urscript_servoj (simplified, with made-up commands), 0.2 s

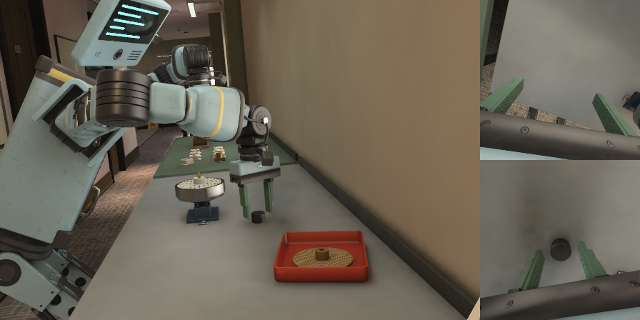R joints -19 109 39 107 98 -75 -78, 456 -444 29, -1 -1 -100, -96 -29 1, 52. L joints 140 16 -85 100 111 -97 86, 432 15 204, 0 0 -100, 0 -100 0, 110. Torso joints 361. Base. Camera 165 -1435 333, 25 95 -17, 96 -27 -9
right: servoj([-0.3403, 1.9013, 0.6729, 1.8652, 1.7084, -1.3084, -1.3545])
right: rq_move(133)
left: servoj([2.4439, 0.2813, -1.4850, 1.7368, 1.9298, -1.6885, 1.4936])
left: rq_move(0)
set_torso([0.361])
set_base([0.000, 0.000, 0.0000])

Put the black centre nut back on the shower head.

right: servoj([-0.3623, 1.9021, 0.6616, 1.8657, 1.6935, -1.2769, -1.3516])
